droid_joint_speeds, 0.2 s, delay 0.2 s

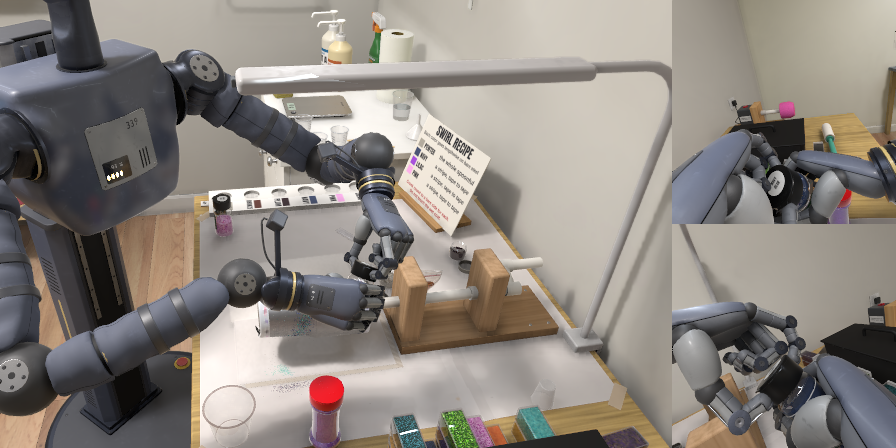R joints 50 25 -62 101 19 -37 97, 595 83 204, 17 84 -52, 97 -6 22, 0, tips 17 46 119, 22 55 122, 5 46 121, -12 53 122, -26 52 107. L joints 47 31 -33 103 64 -63 25, 589 60 249, 2 -56 -83, -88 39 -28, 22, tips 17 -21 107, 17 -73 107, 6 -44 69, -10 -40 61, -21 -40 55. Torso joints 660. Base. Camera 921 -549 811, -45 70 -56, 83 56 3

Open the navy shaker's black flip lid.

[0.00, 0.00, 0.00, 0.00, 0.00, 0.00, 0.00, 1.00, 0.000, 0.000, 0.000, -0.001, -0.009, -0.007, 0.000, 0.000, 0.000, 0.000, 0.000, 0.000, 0.000, 0.000, 0.000, 0.25, -0.06, -0.08, -0.26, 0.26, -0.34, -0.11, 0.92, 0.000, 0.000, 0.000, 0.000, 0.000, 0.000, 0.000, 0.000, -0.010, 0.001, -0.004, -0.008, -0.002, -0.007, -0.010, 0.000, 0.000, 0.000, 0.00]
